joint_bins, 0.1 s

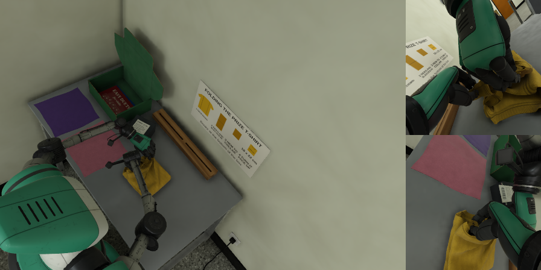R joints 70 -16 -87 55 58 -64 2, 432 233 72, 3 -29 -96, 35 90 -26, 0, tips 12 45 122, 17 57 126, 3 56 126, -13 50 122, -28 52 109. L joints 34 44 -30 68 115 -65 -92, 539 243 76, 23 -40 -89, -22 87 -44, 1, tips 17 -43 122, 22 -60 126, 4 -58 126, -12 -53 122, -27 -54 109. Torso joints 313. Base. Camera 7 -356 1534, 48 30 -82, 74 -64 19

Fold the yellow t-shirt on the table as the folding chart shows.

128 128 128 128 128 128 128 0 127 122 131 128 132 130 127 130 129 128 128 128 128 128 128 128 128 128 128 128 128 128 0 128 128 128 128 128 128 128 128 128 128 128 128 128 128 128 128 128 128 128
